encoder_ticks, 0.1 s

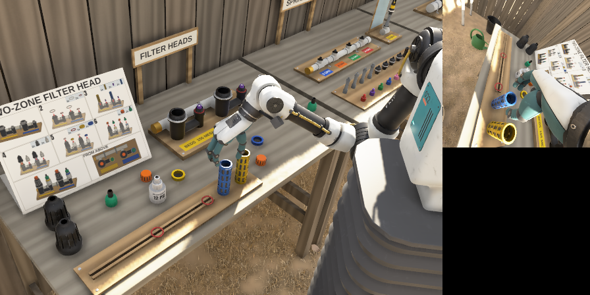R joints 5 12 115 28 -85 -21, 442 -228 146, 1 0 -100, 87 49 0, 54, tips 15 12 125, 24 81 125, 6 81 125, -10 40 66, -21 39 60. Torso joints 460. Base. Camera 416 720 987, 4 -76 -65, -99 -10 6
2101,2188,3359,2365,1086,1811,54,15,12,125,24,81,125,6,81,125,-10,40,66,-21,39,60,460,0,0,2048

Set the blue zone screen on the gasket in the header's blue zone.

2098,2186,3343,2363,1104,1802,48,15,17,124,24,78,125,6,79,125,-10,40,65,-21,39,59,460,0,0,2048
